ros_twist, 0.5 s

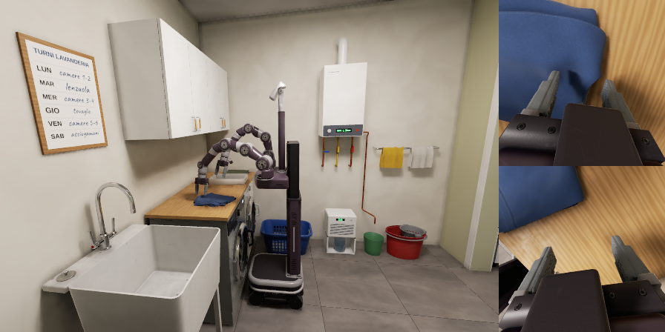R 478 -95 1042, 22 31 -93, 86 -50 4, 85. L 572 133 943, 7 17 -98, 99 -14 5, 65. Base. Camera -83 1735 1484, 16 -97 -19, -99 -15 -3

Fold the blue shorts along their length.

right_twist: {linear: {x: 0.060, y: 0.072, z: -0.054}, angular: {x: 0.18, y: -0.07, z: 0.36}}
right_gripper: {position: 0.081}
left_twist: {linear: {x: -0.004, y: 0.065, z: 0.057}, angular: {x: 0.01, y: 0.01, z: 0.00}}
left_gripper: {position: 0.073}
cmd_vel: {linear: {x: 0.000, y: 0.000}, angular: {z: 0.000}}
